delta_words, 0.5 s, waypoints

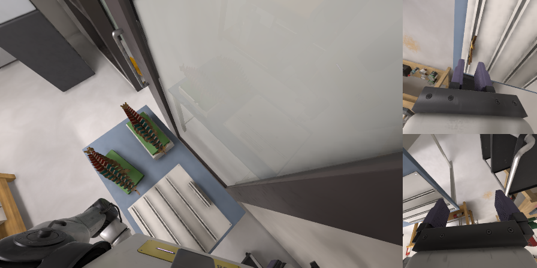R 317 736 -322, -14 95 -28, 60 -14 -79, 94. L -173 854 -327, -14 98 -13, 72 19 67, 24. Camera 981, 0 93 37, 100 0 0

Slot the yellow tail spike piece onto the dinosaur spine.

R right 0 tipaway 0 L left 10 down 83 near 6 tipaway 0
